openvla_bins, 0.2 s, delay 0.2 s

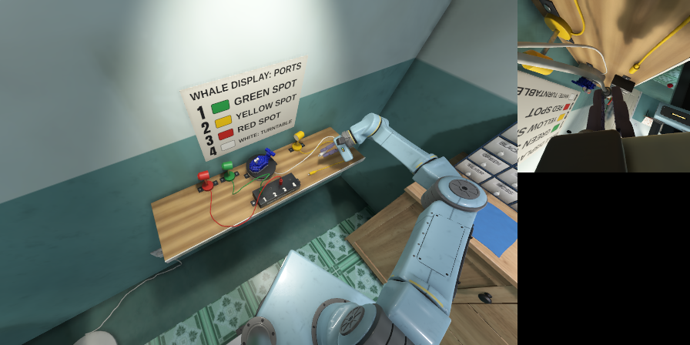R 277 -90 796, -76 41 51, 52 85 8, 11. Base. Head 33 55. Camera 691, 0 -57 -82

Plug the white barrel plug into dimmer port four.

122 131 122 155 121 119 0 128 128 128 128 128
